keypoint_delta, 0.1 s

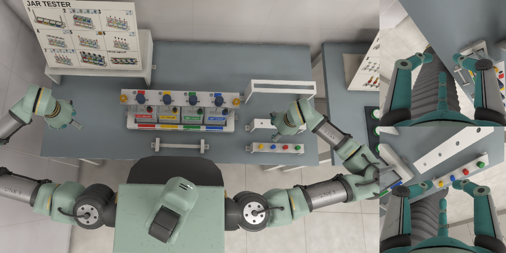R 360 1078 254, -1 100 -1, 49 0 -87, 46, tips 0 -31 146, 26 15 146, -27 16 147. L -429 982 262, 1 100 0, 4 0 100, 47, tips 0 31 147, 27 -16 147, -27 -16 147. Base. Camera 1283, 0 97 24, 100 0 0

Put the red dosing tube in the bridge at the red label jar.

R546554471489500498510500501t500500500i500500500m500501500 L500500500500500504500500495i500500500m500500500 B500500500
